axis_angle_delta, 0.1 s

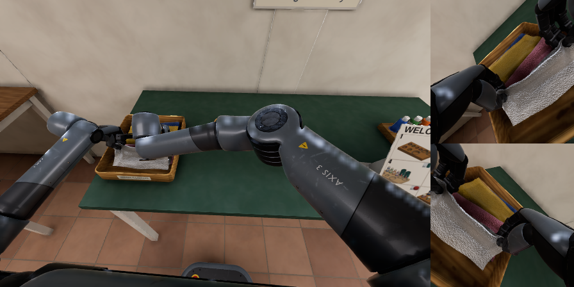R 545 256 89, -8 -1 -100, 99 15 -8, 1, tips 18 43 121, 25 61 125, 6 60 125, -13 54 121. L 537 432 82, -9 0 -100, -99 6 9, 0, tips 18 -45 120, 25 -61 124, 6 -60 124, -13 -55 121. Base. Head 4 50. Camera 127 6 629, 64 5 -77, 7 -100 0

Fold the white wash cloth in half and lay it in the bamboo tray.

right position: 0.7 0.0 -0.4; rotation: -0.10 1.00 0.00 0.5; gripper: 0.0; thumb: 0.3 2.4 -1.2; index: -0.2 -1.9 -0.8; middle: 0.0 -1.0 -0.5; ring: 0.0 0.0 0.0
left position: 0.8 0.0 -0.4; rotation: -0.10 1.00 0.00 0.5; thumb: 0.3 -2.0 -1.0; index: -0.1 1.8 -0.7; middle: 0.0 0.9 -0.4; ring: 0.0 0.0 0.0
base: 0.0 0.0 0.0
head: 0.1 0.0
